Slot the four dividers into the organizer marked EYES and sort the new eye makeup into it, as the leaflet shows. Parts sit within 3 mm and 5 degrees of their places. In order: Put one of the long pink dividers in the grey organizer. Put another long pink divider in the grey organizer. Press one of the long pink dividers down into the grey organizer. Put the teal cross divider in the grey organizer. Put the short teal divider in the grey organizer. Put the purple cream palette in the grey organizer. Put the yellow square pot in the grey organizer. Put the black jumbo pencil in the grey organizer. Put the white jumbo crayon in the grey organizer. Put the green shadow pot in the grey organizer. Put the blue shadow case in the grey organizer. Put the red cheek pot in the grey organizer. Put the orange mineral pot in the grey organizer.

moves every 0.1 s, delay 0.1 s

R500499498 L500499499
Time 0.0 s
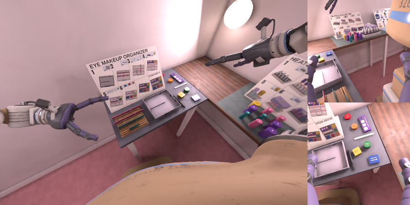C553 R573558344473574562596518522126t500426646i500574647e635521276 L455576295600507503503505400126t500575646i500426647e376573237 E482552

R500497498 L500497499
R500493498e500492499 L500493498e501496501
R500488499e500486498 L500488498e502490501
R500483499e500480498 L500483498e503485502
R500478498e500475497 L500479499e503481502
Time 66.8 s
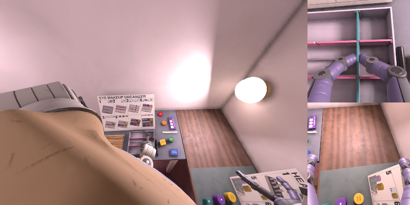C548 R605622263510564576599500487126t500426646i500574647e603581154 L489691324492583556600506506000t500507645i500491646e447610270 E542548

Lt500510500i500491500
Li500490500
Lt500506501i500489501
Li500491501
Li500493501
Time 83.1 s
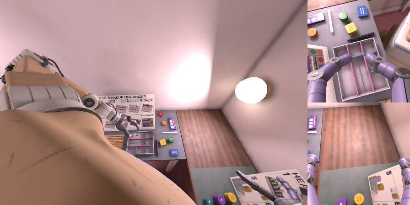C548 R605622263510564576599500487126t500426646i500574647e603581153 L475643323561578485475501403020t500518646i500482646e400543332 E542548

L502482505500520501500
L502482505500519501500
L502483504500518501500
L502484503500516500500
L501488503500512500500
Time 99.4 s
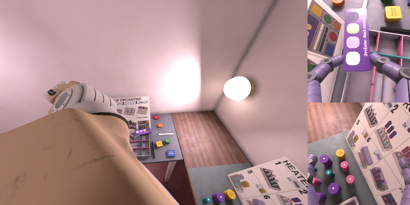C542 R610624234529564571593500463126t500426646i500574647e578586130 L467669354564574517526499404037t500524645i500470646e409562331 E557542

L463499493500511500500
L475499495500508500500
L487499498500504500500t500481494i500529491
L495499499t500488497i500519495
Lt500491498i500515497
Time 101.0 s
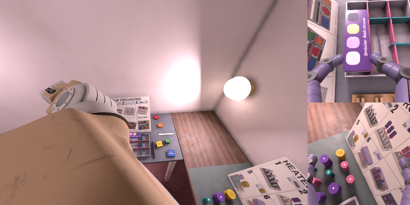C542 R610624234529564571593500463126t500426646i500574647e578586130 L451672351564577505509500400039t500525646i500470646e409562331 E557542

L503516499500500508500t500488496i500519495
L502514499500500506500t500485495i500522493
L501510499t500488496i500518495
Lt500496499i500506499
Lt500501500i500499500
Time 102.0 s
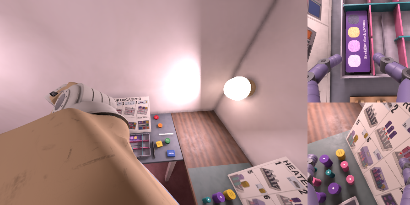C542 R610624234529564571593500463126t500426646i500574647e578586130 L451679351557582505509500400053t500534646i500464646e411566331 E557542

hold
hold
Rt500512500i500488500 L500489499
L502480499
Rt500511500i500489500 L511473497500500499500e506474520
Rt500507499i500490499 L523471493500501498500e515473528
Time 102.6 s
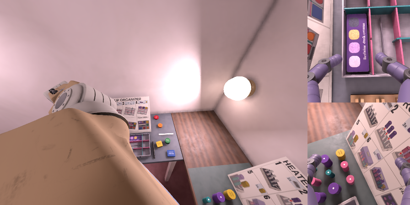C542 R610624234529564571593500463113t500435647i500564647e578586130 L451675351557582506509500400052t500534646i500466646e410562333 E557542

Rt500506500i500489500 L537474489500502497500e521481528
Rt500505500i500489500 L547477487500502496500e521487523
Rt500506500i500488500 L550479487501502495500e518492517
Rt500507500i500489500 L550479487500502495500e514494513
Rt500508500i500489500 L551479487500502495500e510498508
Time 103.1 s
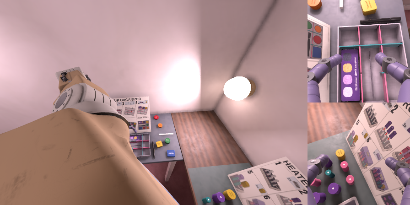C542 R610625234529564571593500463089t500444646i500549647e578586130 L470663346561579504507500400052t500534646i500466646e419552345 E557542

Rt500508500i500490500 L550480486500502496500
Rt500508500i500495500 L550479486500502496500
Rt500508500i500496500 L550478487500502496500
Rt500508500 L550477487500502496500
Rt500498500i500497500 L549475487500503496500
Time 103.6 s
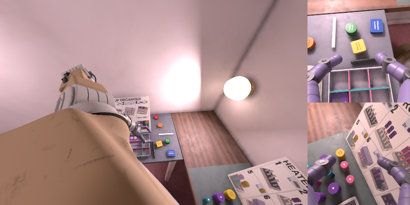C542 R610624234529564571593500463064t500457646i500538647e578586130 L497653339566575503504501400052t500534646i500466646e422553347 E557542

Rt500504499i500488498 L548474487500503496500
Rt500504500i500499500 L549473487500502496500
Rt500508499i500493499 L547473487499502496500
Rt500503500i500505500 L546472488499502496500
Ri500504500 L547472487500502496500
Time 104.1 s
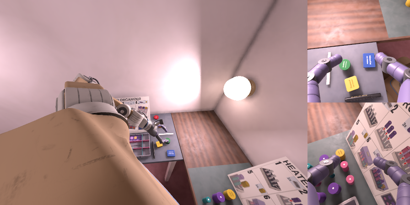C542 R610624234529564571593500463051t500463646i500531646e578586130 L522640333571570500500501400052t500534646i500466646e424563346 E557542

L547472487500502496500
L544474488500502497500
L539477490499502497500
L528483492
L519488494500501499500
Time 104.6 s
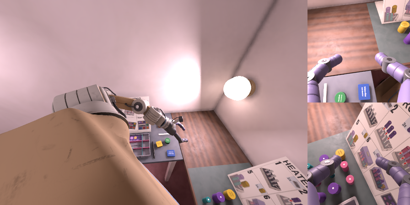C542 R609624234529564571593500463054t500464646i500535646e578586130 L546627327576565498497501400052t500534646i500466646e438578345 E557542

L509493497500501499500
hold
hold
hold
hold
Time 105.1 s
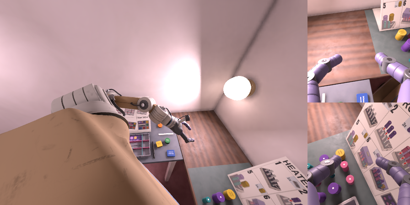C542 R609624234529564571593500463054t500464646i500535646e578586129 L551624326577564497496500400052t500534646i500466646e443581346 E557542

hold
L498499500
hold
hold
L499499499
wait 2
B499500505
B499499515
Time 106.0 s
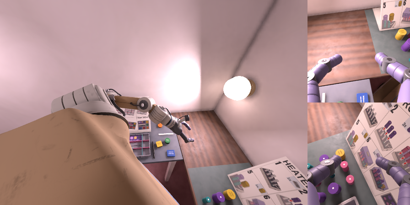C542 R609624234529564571593500463054t500464646i500535646e578586129 L551624326577564497496500400052t500534646i500466646e443581346 E557542

B498498527
B497498538
B496497548
B495497557
B495496566
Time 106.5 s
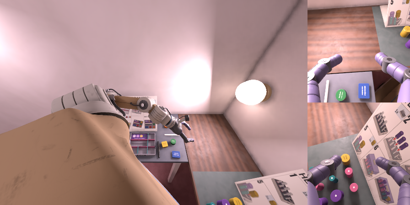C542 R609624234529564571593500463054t500464646i500535646e578586129 L551624326577564497496500400052t500534646i500466646e443581346 E557542

B495496572
B494495577
B493495582
B493495583
B493495584
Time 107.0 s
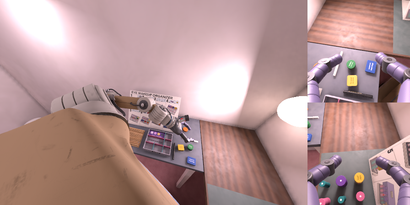C542 R609624234529564571593500463054t500464646i500535646e578586129 L551624326577564497496500400052t500534646i500466646e442581346 E557542

B494495583
B494495581
B494496574
B494496568
B495497562
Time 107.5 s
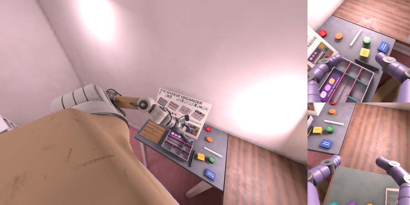C542 R609624234529564571593500463054t500464646i500535646e578586130 L551624326577564497496500400052t500534646i500466646e443581346 E557542

B496497552
B497497542
B497498532
B498499520
B500500510
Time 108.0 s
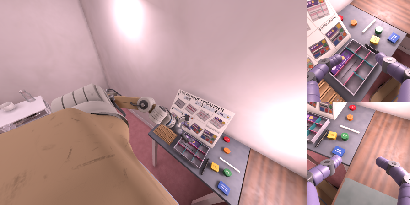C542 R609624234529564571593500463054t500464646i500535646e578586130 L551624326577564497496500400052t500534646i500466646e443581346 E557542

B502500507
B503499514
B506499525
B509499537
B511499547
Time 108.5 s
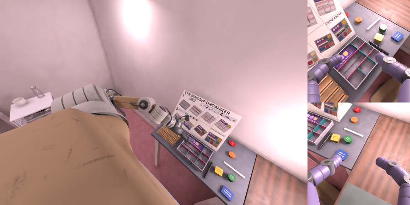C542 R610624234529564571593500463054t500464646i500535646e578586130 L551624326577564497496500400052t500534646i500466646e443581346 E557542

B513498557
B515498565
B517498571
B518498577
B519498580
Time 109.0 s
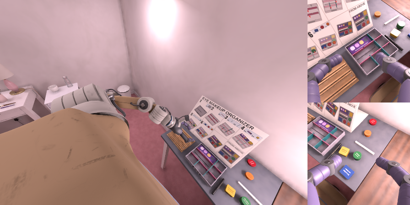C542 R609624234529564571593500463054t500464646i500535646e578586130 L551624326577564497496500400052t500534646i500466646e443581346 E557542

B520498584
B520498584
B520498583
B519498580
B518499576
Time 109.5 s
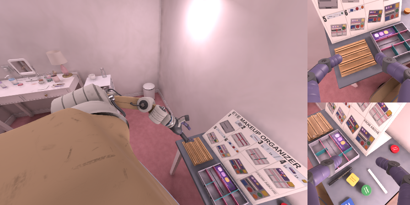C542 R609624234529564571593500463054t500464646i500535646e578586130 L551624326577564497496500400052t500534646i500466646e442581346 E557542

B517499570
B515498563
B513498555
B510499545
B508499534
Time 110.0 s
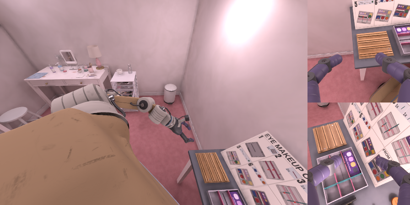C542 R609624234529564571593500463054t500464646i500535646e578586129 L550624326577564497496500400052t500534646i500466646e442581345 E557542

B505499523
B503500512
hold
hold
hold
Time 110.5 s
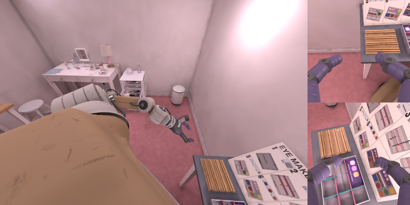C542 R609624234529564571593500463054t500464646i500535646e578586129 L550624326577564497496500400052t500534646i500466646e442581346 E557542

hold
E492500
E473501
E445503
E414505
E385507
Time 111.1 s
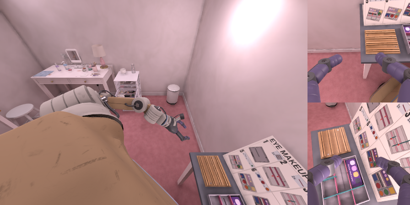C543 R609624244522564573596500471054t500464646i500535646e586586137 L542624330577564503504500400052t500534646i500466646e433581340 E552542

E361509
E344510
E333511
E330511
E335510
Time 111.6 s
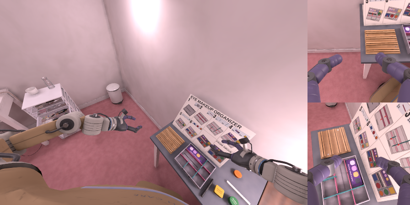C545 R574623311469564570592500540054t500464646i500535646e626585215 L467623333556564552568500427052t500534646i500466646e377580270 E511545

E347509
E368508
E394507
E426505
hold
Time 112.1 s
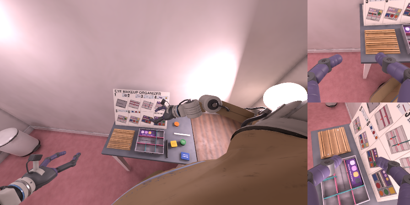C548 R497622339429564529538500593054t500464646i500535646e601584307 L405622281504564577600500495052t500534646i500466646e384579173 E467547

hold
hold
hold
hold
hold
hold
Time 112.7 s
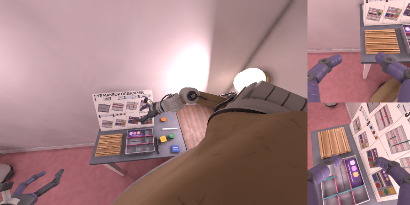C548 R481622338426564518524500597054t500464646i500535646e589584321 L398622266492564576599500510052t500534646i500466646e394579157 E459548

R507505498500498500500
R513513496500495500500
R521523493500492500500
R527531492500490500500
R533537490500488500500
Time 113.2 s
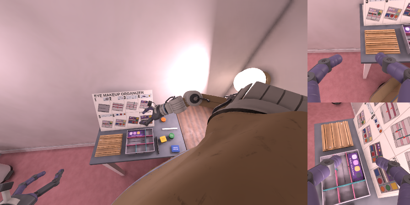C548 R487630336425565512516500599054t500464646i500535646e594582319 L398622266492564576599500510052t500534646i500466646e394578156 E459548

R535540490501487501500
R536542490501486501500
R536542490500486500500
R536541489500486499500
R536541489500487500500
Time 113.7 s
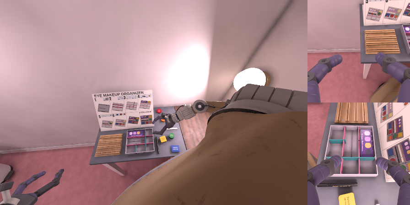C548 R504651330424564494492500600054t500464646i500535646e602579313 L398622266492564576599500510052t500534646i500466646e394579157 E459548

R533538490500488500500
R529534491500489500500
R522526493500491499500
R515517495500494499500
R508508496
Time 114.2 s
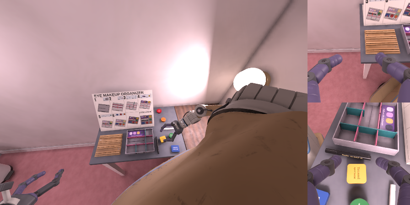C548 R519669326426564479472500596054t500464646i500535646e598582314 L398622266492564576599500510052t500534646i500466646e394579157 E459548

hold
hold
hold
R500498500500499500500
hold
R500504500
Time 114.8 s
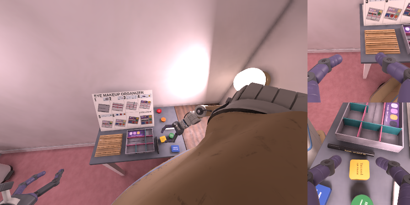C548 R520670325427564478471500596054t500464646i500535646e598582314 L398622266492564576599500510052t500534646i500466646e394579157 E459548

R500512499
R500519499
R500523500500499500500
R500522500
R500516499
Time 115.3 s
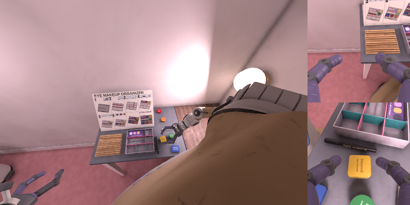C548 R520678326426564477470500595054t500464646i500535646e590588315 L398622266492564576599500510052t500534646i500466646e394579157 E459548

R500510499501500499500
hold
hold
hold
Rt500505500i500495500
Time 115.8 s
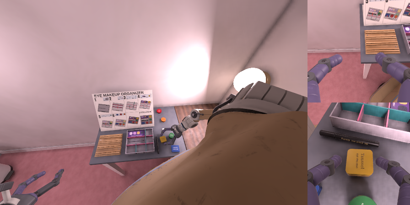C548 R520682326427564477470500595054t500464646i500535646e588590315 L398622266492564576599500510052t500534646i500466646e394579157 E459548

hold
hold
Rt500505500i500495500
Rt500505500i500495500
hold
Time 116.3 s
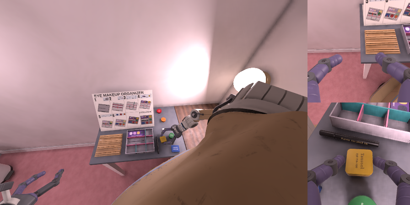C548 R520682326427564477470500595042t500471646i500530646e589590314 L398622266492564576599500510052t500534646i500466646e394579157 E459548

Rt500499500i500499500
Rt500503499i500495499
Rt500506499i500490498
Rt500510498i500487497
R501495499
R501488499t500510498i500487497
R500480499
R498474500
